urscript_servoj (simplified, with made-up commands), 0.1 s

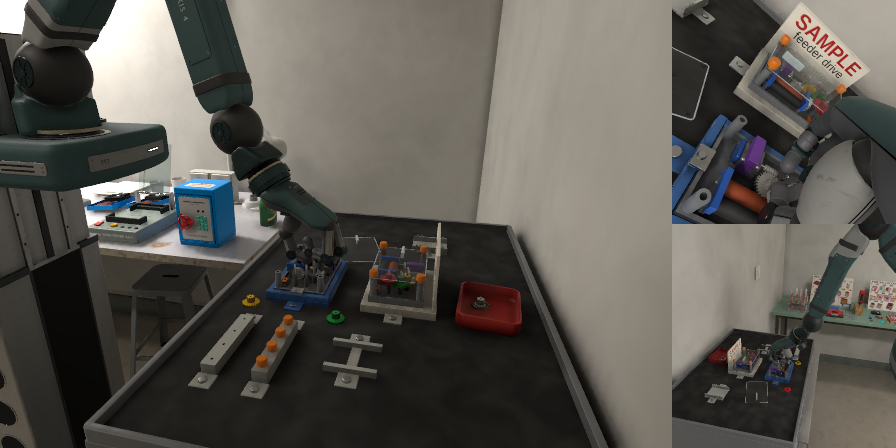R joints 10 36 126 -20 0, 541 -73 28, 0 0 -100, 98 -18 0, 4, tips 18 33 106, 18 61 108, 6 43 72. Torso joints 788. Base. Camera 711 -655 315, -21 92 -33, 97 23 1
servoj([0.1819, 0.6328, 2.2076, -0.3475, 0.0040])
rq_move(245)
set_thumb([0.018, 0.033, 0.106])
set_index([0.018, 0.061, 0.108])
set_middle([0.006, 0.043, 0.072])
set_torso([0.788])
set_base([0.000, 0.000, 0.0000])

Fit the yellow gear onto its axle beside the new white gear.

servoj([0.1884, 0.6008, 2.2118, -0.3197, 0.0023])
rq_move(246)
set_thumb([0.018, 0.034, 0.106])
set_middle([0.006, 0.044, 0.073])
set_base([0.000, 0.000, 0.0003])
